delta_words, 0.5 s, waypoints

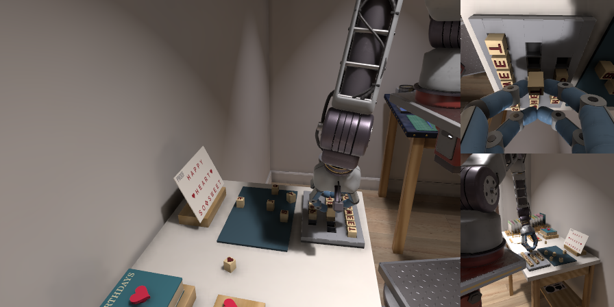R 212 419 653, 9 87 49, -98 -1 19, 13, tips 18 -16 146, 18 14 147, -18 6 144, -18 -6 144. Base. Camera 491, -2 40 92, 100 6 0

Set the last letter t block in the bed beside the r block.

R right 4 down 4 near 1 cw 2 close 12t500510496i500486495m500494497r500506497 B500500500
